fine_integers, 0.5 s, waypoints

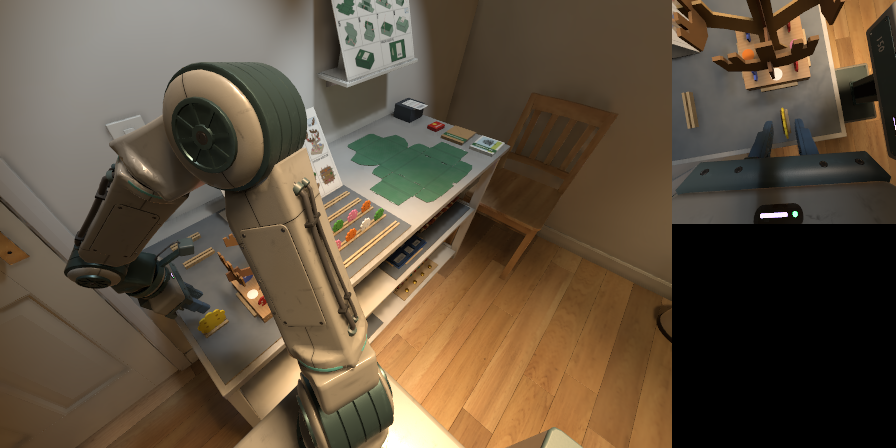R 420 74 134, -2 -36 -93, -100 9 -1, 30. Base. Camera -18 93 685, 51 -50 -70, -70 -71 0
42024,7445,13437,19205,-21098,3689,3034,0,0,0

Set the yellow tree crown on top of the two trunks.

42082,7841,5373,20119,-20078,3850,3034,0,-4,0
